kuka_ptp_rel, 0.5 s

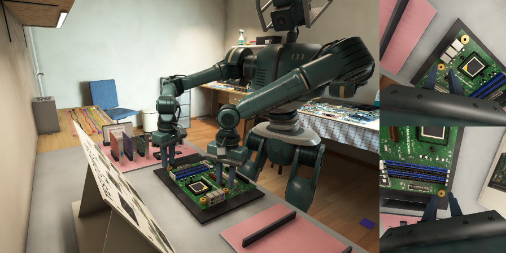R joints 68 39 -78 85 -106 87 -50, 513 -212 77, 0 0 -100, 100 8 0, 27. L joints 100 5 -126 77 -70 59 73, 488 14 77, 0 0 -100, 16 -99 0, 27. Torso joints 419. Base. Camera 1000 319 443, -71 -63 -31, -66 75 1

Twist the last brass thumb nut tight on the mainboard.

R: PTP_REL {A1 -1.41, A2 -0.41, A3 -0.70, A4 -0.93, A5 -0.98, A6 -1.84, A7 -0.98}
L: PTP_REL {A1 -1.51, A2 0.24, A3 -1.17, A4 0.24, A5 -1.29, A6 -1.78, A7 0.94}
